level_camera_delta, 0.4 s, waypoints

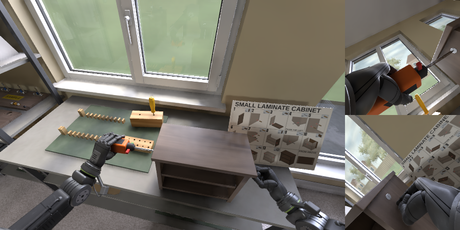R 257 476 244, -93 0 37, 37 0 93, 0, tips 18 36 68, 15 37 103, 5 36 63, -8 33 56, -19 32 50. L -198 451 348, 49 33 81, -12 94 -31, 25, tips 12 -16 106, 18 -61 108, 4 -46 101, -12 -45 98, -25 -64 93. Base. Head 12 42. Camera 1406, 0 67 74, 100 0 0

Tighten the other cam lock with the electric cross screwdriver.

R501500500500500500501t500501499i499502500m500500500r500500500l500500500 L503500499500499501485t498477497i499517495m500513491r504512493l501500500 B500500500 E499500
